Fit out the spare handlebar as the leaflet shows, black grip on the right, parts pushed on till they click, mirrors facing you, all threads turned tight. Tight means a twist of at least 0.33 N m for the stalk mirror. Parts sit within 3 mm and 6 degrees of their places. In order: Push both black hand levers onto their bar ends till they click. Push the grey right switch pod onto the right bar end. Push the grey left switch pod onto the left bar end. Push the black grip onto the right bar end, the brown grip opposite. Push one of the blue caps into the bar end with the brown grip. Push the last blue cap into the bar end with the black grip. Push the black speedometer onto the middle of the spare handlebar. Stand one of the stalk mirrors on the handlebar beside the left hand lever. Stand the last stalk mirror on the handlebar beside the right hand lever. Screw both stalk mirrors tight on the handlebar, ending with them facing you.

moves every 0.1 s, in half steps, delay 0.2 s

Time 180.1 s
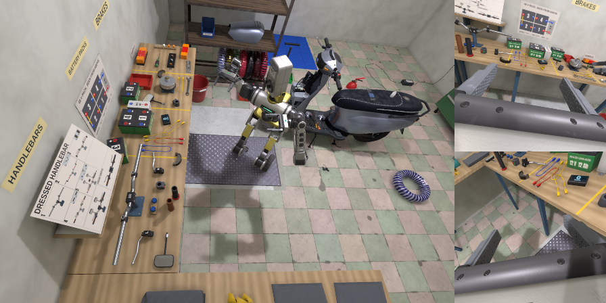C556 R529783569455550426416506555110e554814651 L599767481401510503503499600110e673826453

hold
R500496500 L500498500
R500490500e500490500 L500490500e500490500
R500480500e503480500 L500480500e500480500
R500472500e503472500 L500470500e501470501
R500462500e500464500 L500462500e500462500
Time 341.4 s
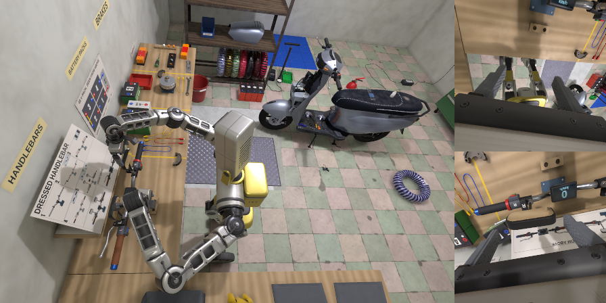C556 R409744395500600500501500400110e466714432 L449746334505597525497475597084e481723264

L484494540501462496500
L481490548503464497504
L477488553503464500500
L477488553501462501500
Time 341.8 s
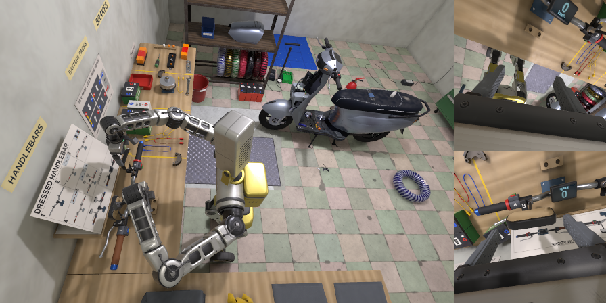C556 R409744395500600500501500400110e466714432 L446745343502596528469474591088e478720269

L478488551503462500500
L477486550501462499505
L474488544500462500500
L472490537500462500500
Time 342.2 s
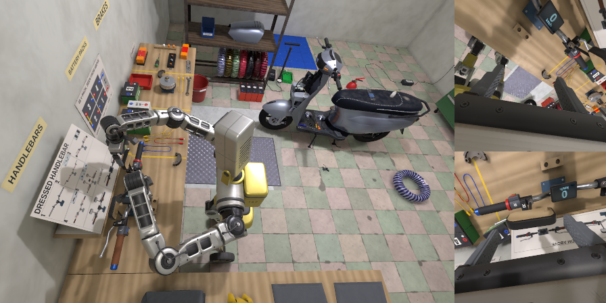C556 R409744395500600500501500400110e466714432 L441742354494596528444473578093e474715278

L472492529500464497500
L471494519498464496504
L468496508496462496500
L466498498494462494503
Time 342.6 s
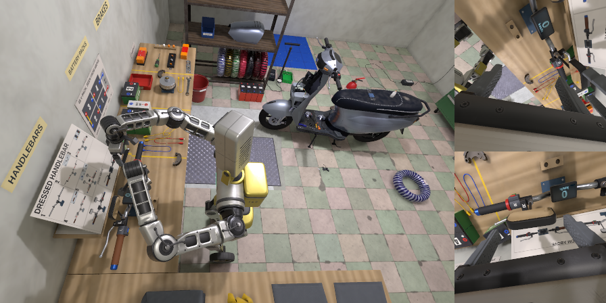C556 R409744395500600500501500400110e466714432 L434740361488596525423475559097e472711287

L463500484494464494500
L460502470493466493503
L458506451491466489500
L456508439490466487504
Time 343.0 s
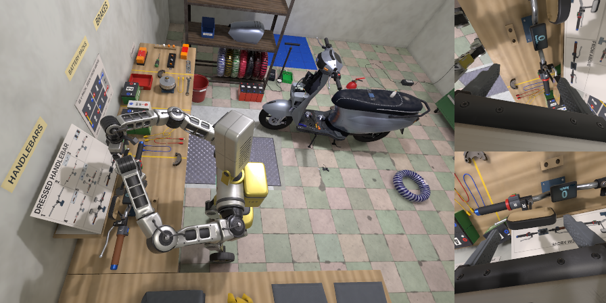C556 R409744395500600500501500400110e466714432 L426740358487598516409482536103e472709292

L455510429488468486500
L455512426488468486500
L456512427488468489500
L460510434488472489500
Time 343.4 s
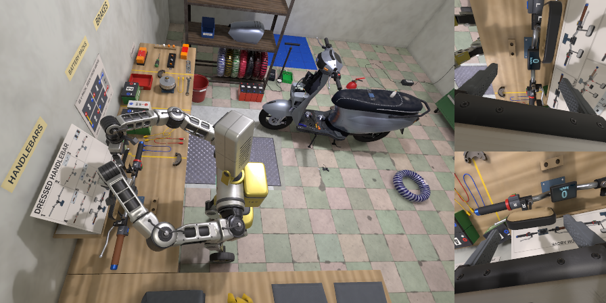C556 R409744395500600500501500400110e466714432 L416742343495600506401494513107e471710294

L474504458493482493500
L490502485497492497500
hold
hold
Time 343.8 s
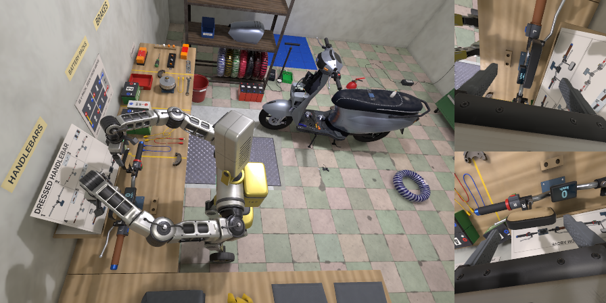C556 R409744395500600500501500400110e466714432 L410744333500600500400500498107e469711298

R500516500 L500516500
R500532500 L500530500
R500538500 L499538501
R500538500 L499538501
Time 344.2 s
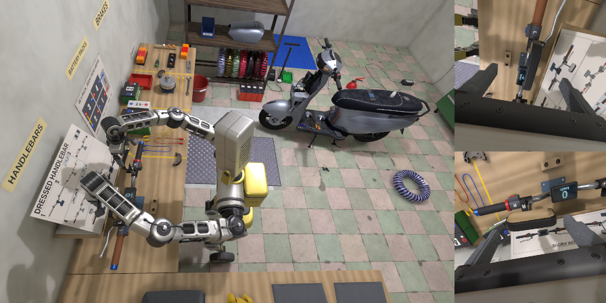C556 R410747395500600500501500400110e466715434 L411747333500600500400500498107e469712296

R500538500 L500538500
R499536499 L500534500500502500500
R500520500 L500520500
R500506500
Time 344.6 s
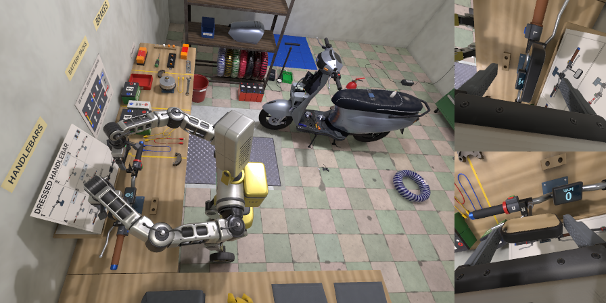C556 R409755395500600500501500400110e465720437 L410755333500600500400500499107e468716294

hold
R500500500500500500460 L500500500500500500460
R500500500500500500460 L500500500500500500460
R500500500500500500460 L500500500500500500460
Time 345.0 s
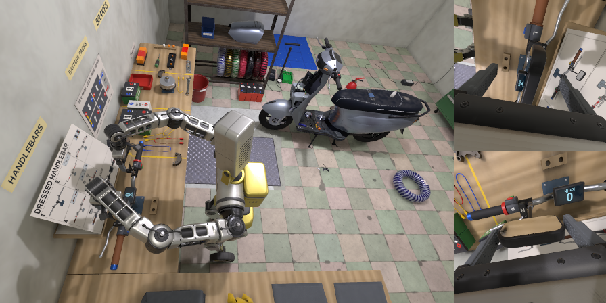C556 R409756395500600500501500400108e465720437 L410756333500600500400500499096e468716293

R500500500500500500490 L500500500500500500460
R500500500500500500490 L500500500500500500460
R500500500500500500490 L500500500500500500473
hold
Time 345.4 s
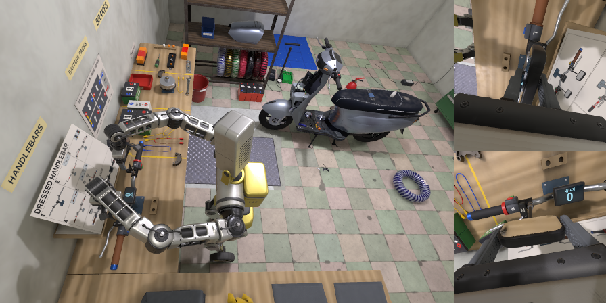C556 R409756395500600500501500400100e465720437 L410756333500600500400500499017e468716293

hold
R500500500500508500500 L501500499500508500500
R500500500500546500500 L500500500500546500500
R500500500500586500500 L500500500500588500500
R500500500500606500500 L500500500500606500500
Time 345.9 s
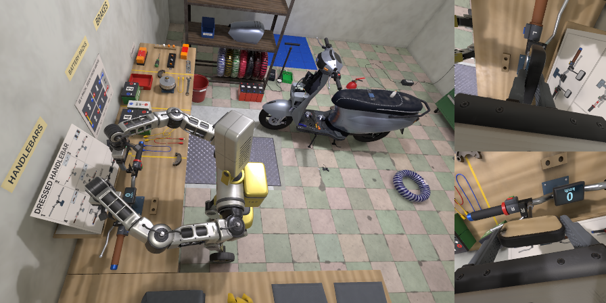C556 R409756395500600500494500400100e465720437 L410756333500600500400500506017e468716293

R500500500500610500500 L500500500500608500500
R500500500500610500500 L500500500500610500500
R500500500500610500500 L500500500500610500500
R500500500500610500500 L500500500500610500500
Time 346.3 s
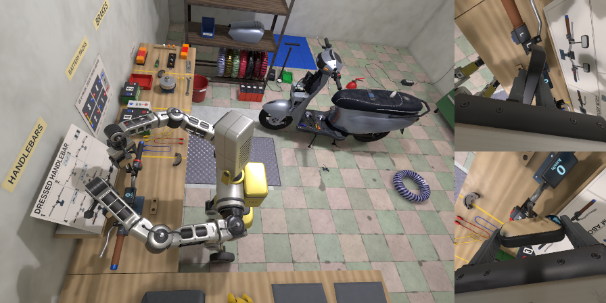C556 R409756395500600500425500434100e465719437 L410756333500600500434500575017e468718293

R500500500500608500500 L500500500500610500500
R500500500500608500500e504488501 L500500500500610500500
R500500500500610500500 L501500501500610500500
R500500500500610500500 L501500501500610500500
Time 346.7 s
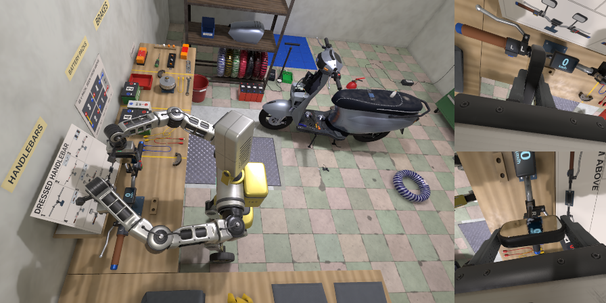C556 R409756395500600500401500510100e465718437 L410756333500600500511500599017e467719293

R500500500500610500500 L501500501500610500500
R500500500500610500500 L501500501500610500500
R500500500500610500500 L501500501500610500500
R500500500500610500500 L501500501500610500500
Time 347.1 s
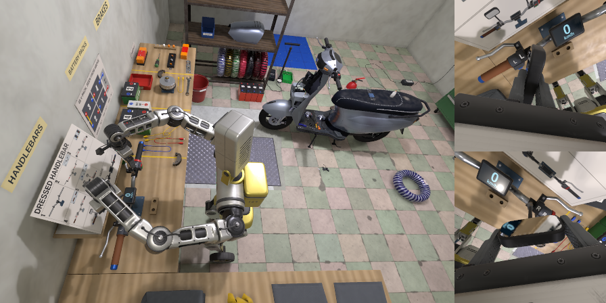C556 R409756395500600500441500581100e466717437 L410756333500600500581500559017e467720293

R500500500500610500500 L501500501500610500500
R500500500500608500500 L501500501500610500500
R500500500500608500500 L501500501500610500500
R500500500500610500500 L501500501500610500500
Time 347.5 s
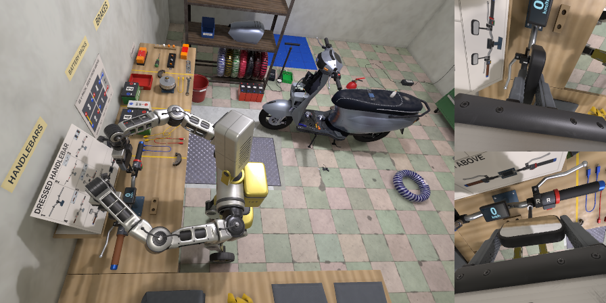C556 R409756395500600500520500598100e466715437 L410756333500600500598500480017e467721293

R500500500500610500500e504486496 L501500501500610500500
R500500500500610500500 L501500501500610500500
R500500500500604500500 L501500501500604500500
R500500500500578500500 L501500501500578500500
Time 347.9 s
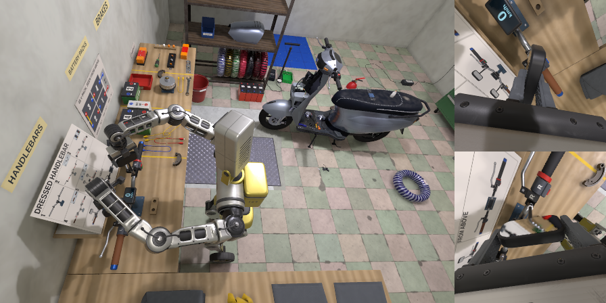C556 R409756395500600500586500551100e467713437 L410756333500600500551500414017e467722293

R500500500500548500510 L503500500500548500540
R500500500500524500500 L503500500500524500540
L501500501500508500540
L500500500500500500540
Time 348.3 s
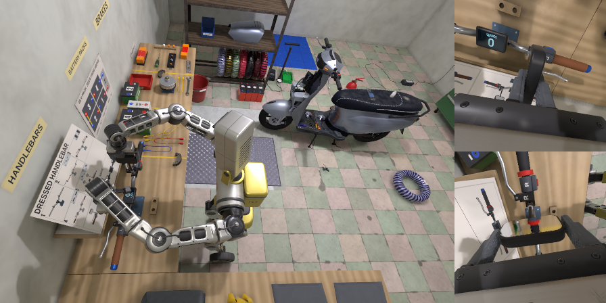C556 R409756395500600500600500502110e467712436 L410756333500600500502500400038e467722293

L500500500500498500540
L499500499500498500517
L500500500500500500500
L500500500
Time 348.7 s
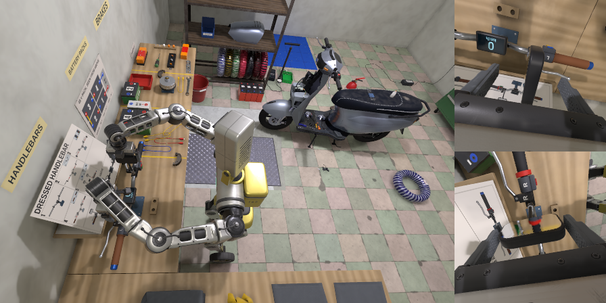C556 R409756395500600500600500501110e467712436 L410756333500600500501500400109e467722293

hold
hold
R500500500500454500500 L500500500500454500500
R500500500500408500500 L500500500500408500500e503488500
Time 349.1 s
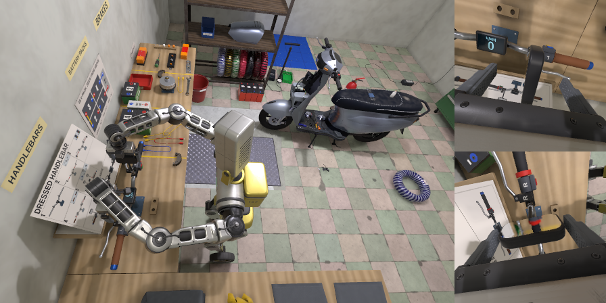C556 R409756395500600500600500501110e467712436 L410756333500600500501500400109e467722293

R500500500500392500500 L500500500500392500500
R500498500500390500500 L500500500500390500500
R500500500500390500500 L500500500500390500500
R500500500500390500500 L500500500500390500500
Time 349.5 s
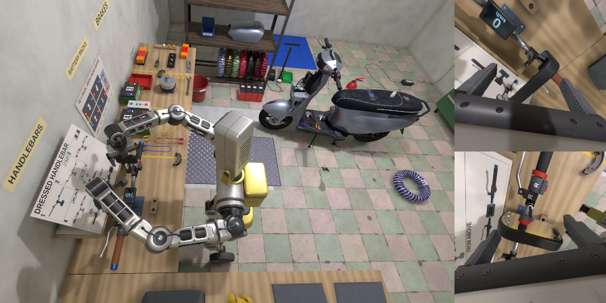C556 R409756395500600500572500570110e467714437 L410756333500600500570500428109e467720293

R500500500500390500500 L500500500500390500500
R500500500500392500500 L500500500500392500500
R500500500500392500500 L500500500500392500500
R500500500500390500500 L500500500500390500500
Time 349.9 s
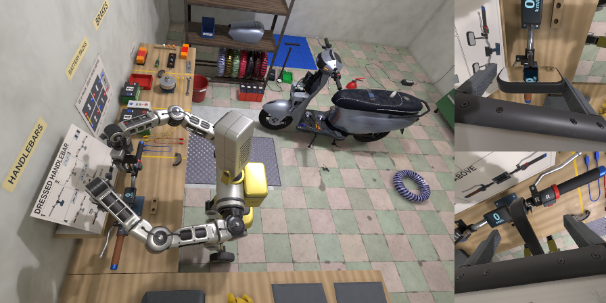C556 R409756395500600500497500600110e466716437 L410756333500600500600500503109e467720293

R500500500500390500500 L500500500500390500500
R500500500500392500500 L500500500500392500500
R500500500500392500500 L500500500500392500500
R500500500500390500500 L500500500500390500500
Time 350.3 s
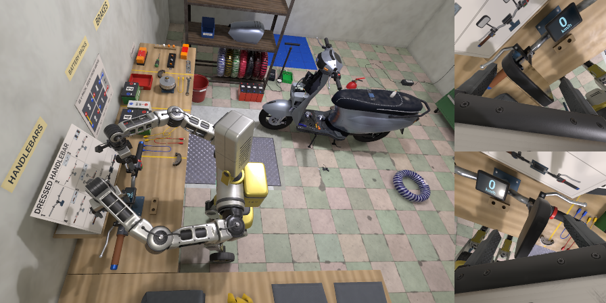C556 R409756395500600500424500565110e466718437 L410756333500600500565500576109e468719293

R500502500500390500500 L500500500500390500500
R500500500499390499500e501498501 L500500500500390500500
R500500500499390499500 L500500500500390500500
R500500500499392501500 L500500500500392500500
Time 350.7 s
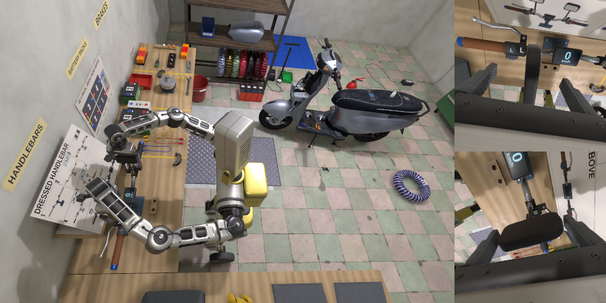C556 R409756395500600500401500487110e465718437 L410756333500600500487500599109e468718292

R500500500500392500500 L500500500500392500500
R499500501500390500500 L500500500500390500500
R500500500500390500500 L500500500500390500500
R500500500500396500500 L500500500500396500500
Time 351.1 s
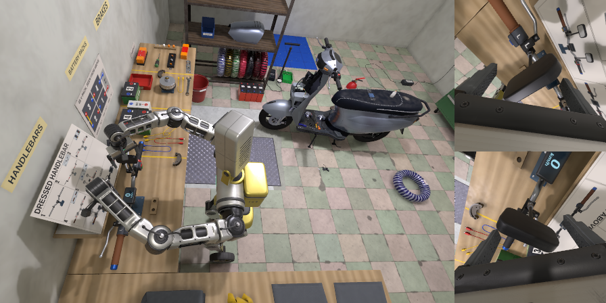C556 R409756395500600500443500418110e465719437 L410756333500600500418500557109e468717292

R500500500500422500500 L500500500500422500500
R500500500500452500500 L500500500500452500500
R500500500500478500500 L500500500500478500500
hold
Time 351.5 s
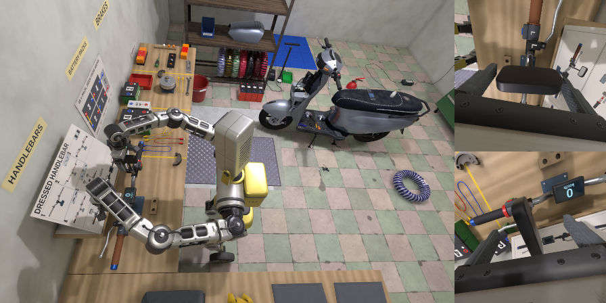C556 R409756395500600500499500400110e465720437 L410756333500600500400500501109e468716293

hold
R500500500500500500460 L500500500500500500460
R500500500500500500460 L500500500500500500460
R500500500500500500460 L500500500500502500460
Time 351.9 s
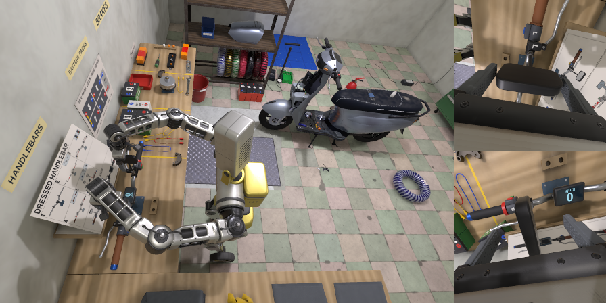C556 R409756395500600500502500400092e465720437 L410756333499600500400499498107e468716293

R501500499500500500460 L501500501500502500490
R501500499500500500460 L501500501499500499490
R500500500500500500470 L501500501499500499490
hold
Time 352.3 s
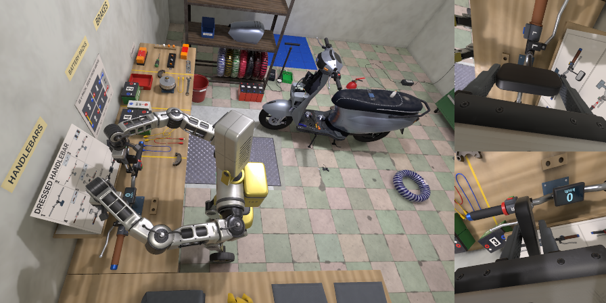C556 R409756395500600500502500400018e465720437 L410756333499600500400499499099e468716293

hold
R500500500500508500500 L501500501500508500500
R500500500500546500500 L501500501500546500500
R500500500500588500500 L501500501499588499500
R500500500500606500500 L501500501499606499500
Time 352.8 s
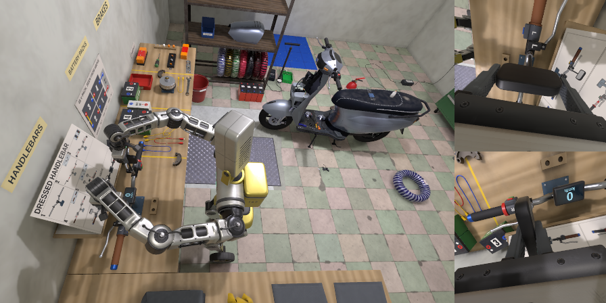C556 R409756395500600500487500401018e465720437 L410756333499600500401499513099e468716293

R500500500500610500500 L501500501499610499500
R500500500500610500500 L501500501499612499500
R500500500500610500500 L501500501499612499500
R500500500500610500500 L501500501499612499500
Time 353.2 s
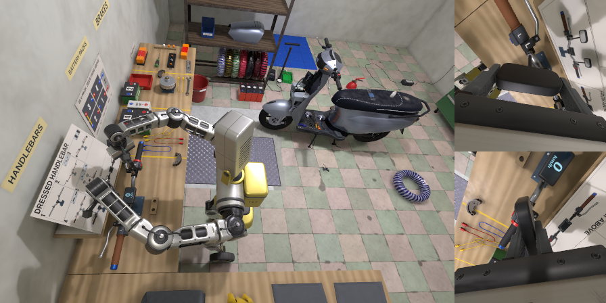C556 R409756395500600500419500442018e465720437 L410756333499600500441499581099e468718292

R500500500500610500500e503490500 L501500501500610500500
R500500500500610500500 L501500501500610500500
R500500500500610500500 L501500501500612500500
R500500500501610499500 L501500501499612501500
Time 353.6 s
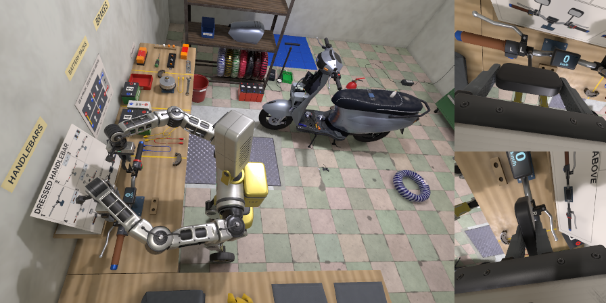C556 R409756395500600500402500521018e465718437 L410756333500600501520499598099e467719293

R500500500501610499500 L501500501499612501500
R500500500501610499500 L501500501499610501500
R500500500501610499500 L501500501499610501500
R500500500500610500500 L501500501500612500500
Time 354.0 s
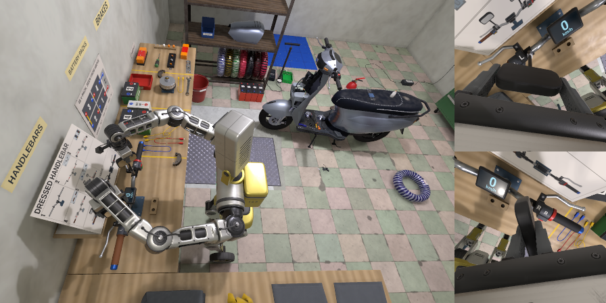C556 R409756395500600500450500587018e466717437 L410756333500600500586499551099e467720293

R500500500499608499500 L501500501500612500500
R500500500499608499500e503488497 L501500501501612501500
R500500500499610499500 L500500500501612501500
R500500500499610499500 L500500500501610501500
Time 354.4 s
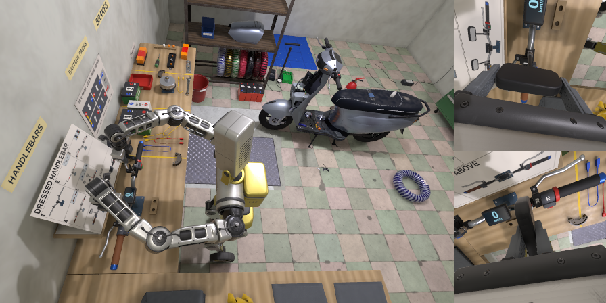C556 R409757395500600500530500596018e466715437 L410756333501600500595499470099e467721293

R500500500499610499500 L501500501501610501500
R500500500499610499500 L501500501501610501500
R500500500499606499500 L500500500501604501500
R500500500499578499500 L500500500500578500500
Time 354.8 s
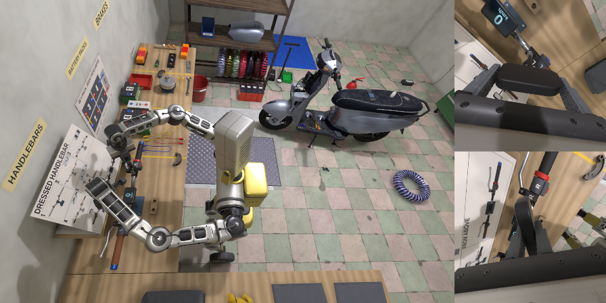C556 R409757395500600500591500542018e467714437 L410757333500600499542499409099e467722293

R500500500499548499540 L501500501500548500511
R500500500499524499540 L501500501500524500500
R501500499500506500540
R501500499500500500540
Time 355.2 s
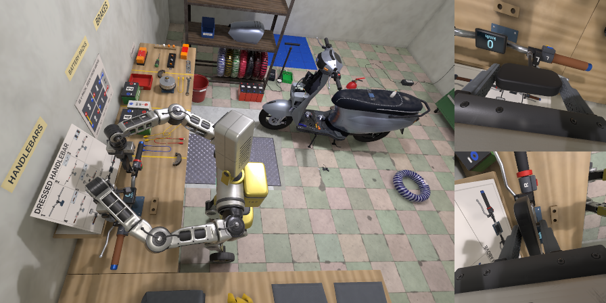C556 R409757395500600500600500501058e467713436 L410757333500600499501499400110e466722293

R500498500500500500538
L499500499
R500500500
hold
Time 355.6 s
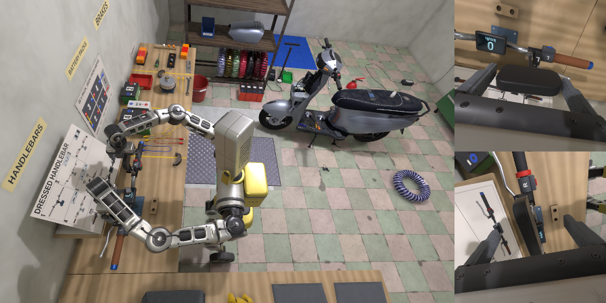C556 R409756395500600500600500501110e467713436 L410757333500600499501499400110e466722293

hold
R500500500500454500500 L500500500500454500500
R500500500500406500500 L500500500501408501500
R500500500500392500500 L500500500501392501500e503490497
R501502501500392500500 L500500500501390499500
R501500501500390500500 L500498500500390500500
